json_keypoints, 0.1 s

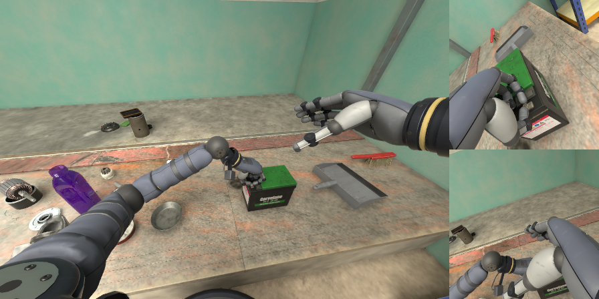R 423 -24 799, 9 82 -57, 99 -2 13, 96, tips 15 -12 123, 21 106 124, 4 106 125, -13 107 122, -28 104 102. L 537 54 471, 5 -11 -99, -46 88 -12, 0, tips 16 -36 107, 20 -56 107, 6 -44 70, -9 -40 64, -21 -41 57. Camera 132 28 939, 75 26 -61, 32 -95 0
{"right": {"points": [412.4, -122.6, 867.4, 365.7, -23.1, 791.9, 480.7, -25.4, 806.9], "thumb": [14.9, -12.0, 123.1], "index": [21.1, 105.6, 124.2], "middle": [3.9, 106.3, 125.3], "ring": [-12.6, 106.7, 121.6], "little": [-28.2, 104.3, 102.2]}, "left": {"points": [530.5, 67.0, 589.6, 532.4, 62.9, 469.3, 541.6, 45.2, 471.7], "thumb": [15.6, -36.0, 106.7], "index": [20.5, -55.6, 107.4], "middle": [6.4, -44.2, 70.2], "ring": [-9.4, -40.2, 63.7], "little": [-20.9, -40.6, 57.1]}}

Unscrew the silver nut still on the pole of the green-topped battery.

{"right": {"points": [412.5, -122.6, 867.4, 365.8, -23.1, 792.0, 480.8, -25.5, 806.9]}, "left": {"points": [530.3, 66.7, 588.0, 532.1, 62.6, 467.7, 541.3, 44.9, 470.1], "thumb": [20.1, -45.1, 102.0], "index": [20.8, -46.9, 101.7], "middle": [6.4, -44.2, 69.8], "ring": [-9.5, -39.6, 63.5], "little": [-20.7, -40.6, 57.1]}}
